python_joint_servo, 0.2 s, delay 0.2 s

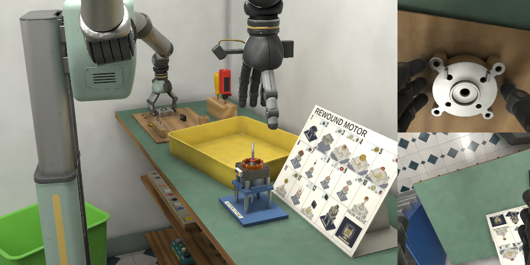R joints 7 133 -14 105 -74 40 12, 362 -558 1229, 0 0 -100, 0 100 0, 126, tips 0 -75 145, 23 74 147, 0 74 147, -23 74 147. L joints 60 74 -121 30 -41 43 -95, 262 835 832, 1 0 -100, 96 28 0, 86, tips 0 53 145, 23 -50 147, 0 -50 146, -23 -51 147. Torso joints 815. Base. Camera 104 -1530 1528, 13 94 -32, 99 -14 -3
right.servo_j([0.130, 2.319, -0.240, 1.828, -1.285, 0.696, 0.218])
right.gripper.move(0.126)
right.move_thumb(0.000, -0.075, 0.145)
right.move_index(0.023, 0.074, 0.147)
right.move_middle(0.000, 0.074, 0.147)
right.move_ring(-0.023, 0.074, 0.147)
left.servo_j([1.043, 1.294, -2.117, 0.520, -0.718, 0.753, -1.666])
left.gripper.move(0.086)
left.move_thumb(0.000, 0.053, 0.145)
left.move_index(0.023, -0.050, 0.147)
left.move_middle(0.000, -0.050, 0.146)
left.move_ring(-0.023, -0.051, 0.147)
torso.move(0.815)
base.move(0.000, 0.000, 0.000)

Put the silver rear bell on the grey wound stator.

left.servo_j([1.052, 1.298, -2.116, 0.529, -0.726, 0.745, -1.671])
left.gripper.move(0.081)
left.move_thumb(0.000, 0.049, 0.145)
left.move_index(0.023, -0.047, 0.147)
left.move_middle(0.000, -0.046, 0.146)
left.move_ring(-0.023, -0.048, 0.147)
